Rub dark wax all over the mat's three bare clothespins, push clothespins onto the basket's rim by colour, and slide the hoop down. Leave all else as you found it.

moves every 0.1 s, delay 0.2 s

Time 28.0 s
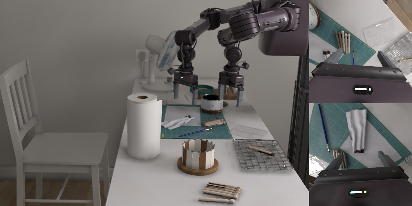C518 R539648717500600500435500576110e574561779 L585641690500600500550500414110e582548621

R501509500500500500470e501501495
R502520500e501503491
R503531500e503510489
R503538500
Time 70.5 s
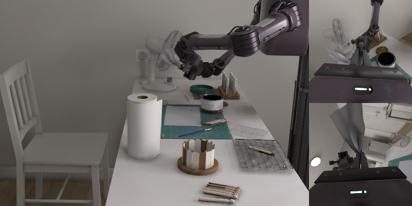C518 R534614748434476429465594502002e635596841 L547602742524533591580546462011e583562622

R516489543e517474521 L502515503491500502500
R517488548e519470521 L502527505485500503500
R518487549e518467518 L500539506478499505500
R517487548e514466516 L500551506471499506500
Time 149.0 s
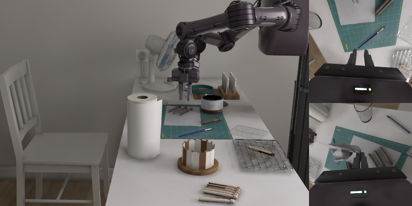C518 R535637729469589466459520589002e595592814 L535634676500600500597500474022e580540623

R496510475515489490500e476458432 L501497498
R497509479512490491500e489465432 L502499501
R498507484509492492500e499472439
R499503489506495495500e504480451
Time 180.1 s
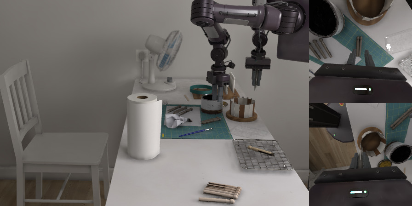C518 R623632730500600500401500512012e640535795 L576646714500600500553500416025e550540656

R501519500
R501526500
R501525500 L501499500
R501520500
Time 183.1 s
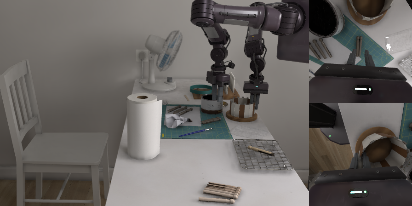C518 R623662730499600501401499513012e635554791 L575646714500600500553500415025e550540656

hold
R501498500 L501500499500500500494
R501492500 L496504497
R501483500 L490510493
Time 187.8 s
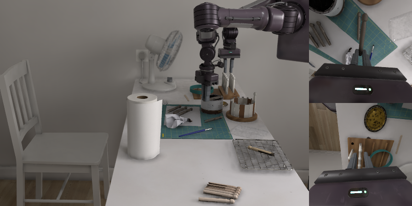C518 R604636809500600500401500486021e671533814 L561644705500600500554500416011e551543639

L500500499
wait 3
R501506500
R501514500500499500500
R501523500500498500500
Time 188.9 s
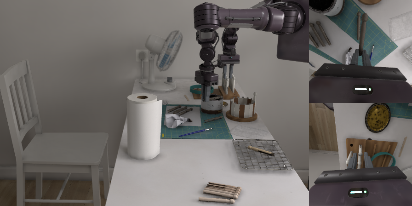C518 R604646809500600500401500484021e668538814 L561644705500600500554500416011e551543639

R501530500e487516496
R501520500
R501511500 L501499499
R501505499
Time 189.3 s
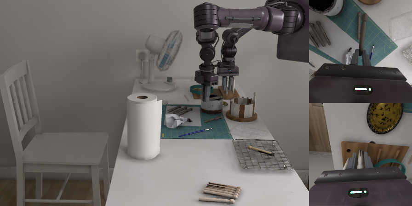C518 R604662809501600499401500484021e663547812 L561644705500600500554500416011e551543639

R501502499500500500479
R502502500500500500500
R502502500
hold
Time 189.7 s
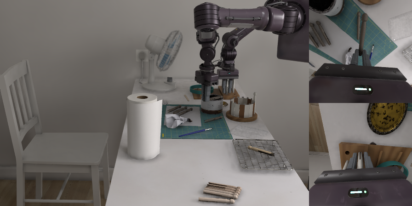C518 R604665809500600500401500484021e662548812 L561644705500600500554500416011e551543639

hold
hold
R501501499
R501493499
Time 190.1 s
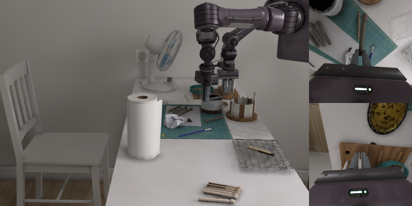C518 R604665809500600500401500484012e663548812 L561644705500600500554500416011e551543639

R501482499
R501467500
R502456499
R502451499
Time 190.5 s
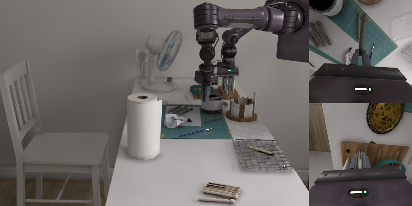C518 R604660809500600500401500484012e664546813 L561644705500600500554500416011e551543639

R502451498e508475500
R502458493e506478499
R504469486500499500500e505486499
R508483474e503492499
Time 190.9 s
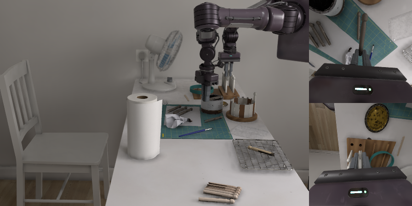C518 R604641809499600500401499484012e670536814 L561644705500600500554500416011e551543639

R511492463500498500500
R513497454500497499500
R513499450500497500500
R514500448500497500500
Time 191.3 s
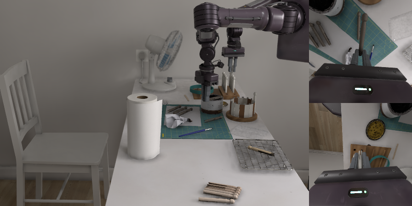C518 R607632798500600500402500482012e673531814 L561644705500600500554500416011e551543639

R515500447500497500500
R515500447e479499492
R514500448499498500500
R514500448499497500500
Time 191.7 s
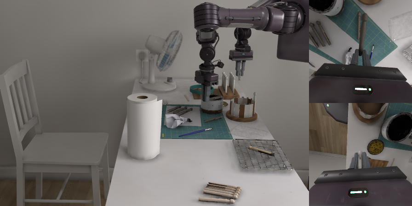C518 R614632772500600501403500478012e668531813 L561644705500600500554500416011e551543639

R514500448500497500500
R514499451500497500500
R512499456
R510500467499498500500e477501483
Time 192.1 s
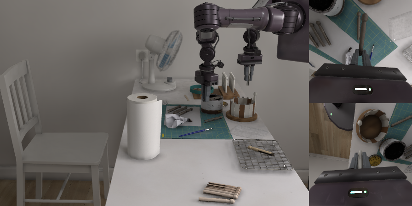C518 R619632752500600501403500474012e656532807 L561644705500600500554500416011e551543639

R507500478
R504499489
hold
hold
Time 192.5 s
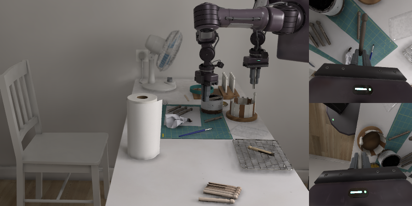C518 R623632736500600500404500471012e645533800 L561644705500600500554500416011e551543639

hold
R501500500
hold
hold
hold
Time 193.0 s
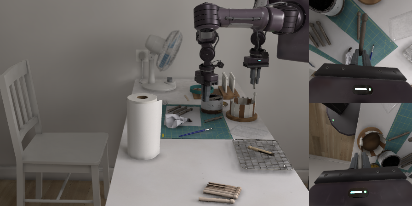C518 R623632736500600500404499471012e644533799 L561644705500600500554500416011e551543639

R501505500
R500511501
R500520500
R501526500
R502524500
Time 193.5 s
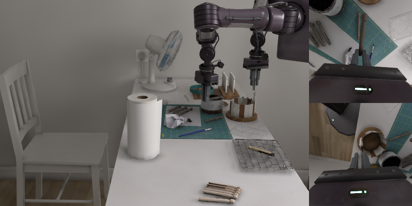C518 R623634736500600500404500471012e644535799 L561644705500600500554500416011e551543639

R502520500
R502515500
R502512500
R502515500
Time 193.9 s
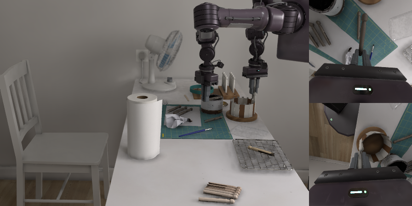C518 R623645736500600500404500471012e642542798 L561644705500600500554500416011e551543639

R502519500
R501518500500500499500
R502514501
R502510501
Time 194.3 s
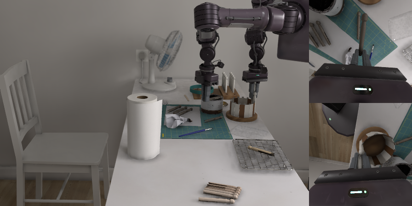C518 R623650736499600500404499471012e641545798 L561644705500600500554500416011e551543639

hold
hold
hold
R502506501
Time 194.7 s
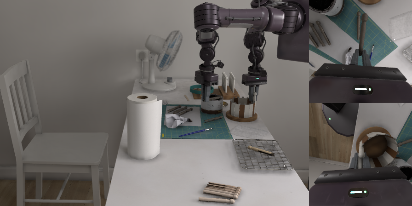C518 R623653736500600500404500471012e640547797 L561644705500600500554500416011e551543639

R502510501
R502515501e497506497
R502518501
R502519501
R502518501
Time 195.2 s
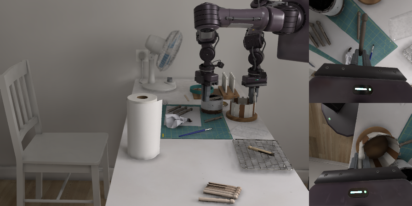C518 R623656736500600500404500471012e640548797 L561644705500600500554500416011e551543639

R502515501
R502512501
hold
R502508501
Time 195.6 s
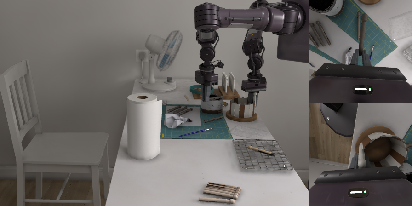C518 R623662736500600500404500471012e639552796 L561644705500600500554500416011e551543639

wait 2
R502504501
R501501500500500500510
R501500500500500500509
hold
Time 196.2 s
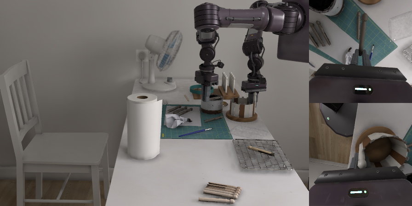C518 R623662736500600500404500471012e639552796 L561644705500600500554500416011e551543639

hold
hold
hold
R501498500
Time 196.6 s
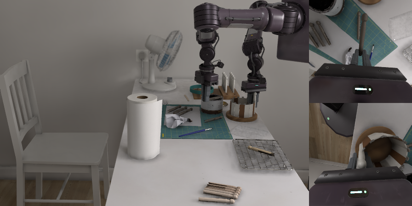C518 R623662736500600500404500471021e639552796 L561644705500600500554500416011e551543639

R501492500
R501483500
R502468500
R501456500 L502499501
R500455501500500501500e508469506 L504499504502499497500
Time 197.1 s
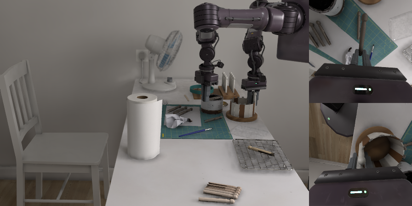C518 R622658736500600500404500471021e640550797 L561644705500600500554500416011e551543639

R499459502499500501500e510471506 L508498510505499493500
R493466504498500503500 L514496519510499488500
R485472507495500507500 L519495528514498482500
R477471512492501510500 L522493535517498477500
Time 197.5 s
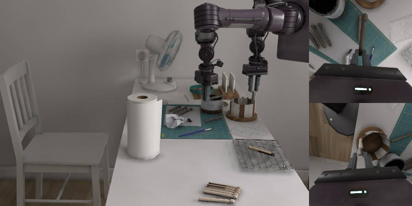C518 R622639736499600499404499471021e643537799 L562643707505600504554500416011e551544638

R469467516490501513500 L525490540519498474500
R466464517490501514500 L526489541520498472500
R466463517490501515500 L526488540520498472500
R468466516490501514500 L523488536519498474500
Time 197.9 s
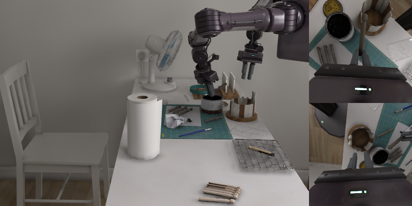C518 R612626741484598488405482473021e658532808 L571641722536589527557502418011e552549634

R474471513491501511500e531500509 L520489531516498477500e501520509
R482479509494500508500 L514491522512498483500
R490488505497500505500 L509494513507499490500
R496495502 L505497506504500495500
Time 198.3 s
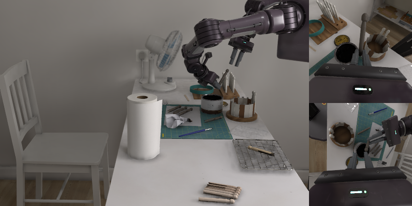C518 R599612748466591476410461478021e675531815 L580636736562562547560501420011e552558636

R500498500499500501500
hold
hold
hold
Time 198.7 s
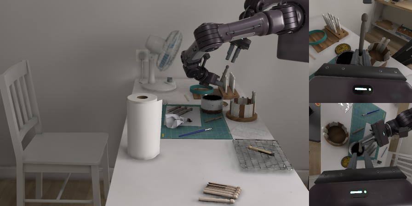C518 R594607750461588472413455480021e678531815 L583634742570548553560501420011e553561637

R501500499
hold
R501500499 L501499500
R501500498
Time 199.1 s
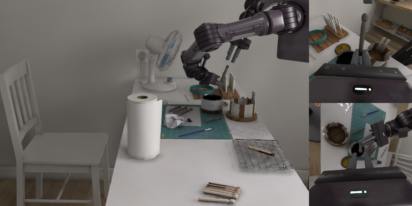C518 R594607750461587472413454480021e678532816 L583635742570548553560501420011e553561637

hold
hold
hold
R499503499505490503500
R497508497510481505500
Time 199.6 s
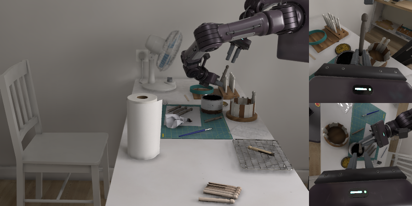C518 R594608749461587472413455480021e678532815 L583634742570548553560501420011e553561638

R494515494509483505500
R490522492505489503500
R487531490502495502500
R486536488501499501500e473515493
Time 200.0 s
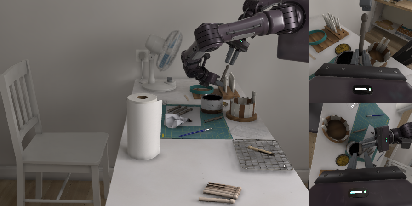C518 R593611748461588473422453459021e674532815 L583634742570548553560501420011e553561638

R487532489
R489525492
R494517494
R497510497500500500479
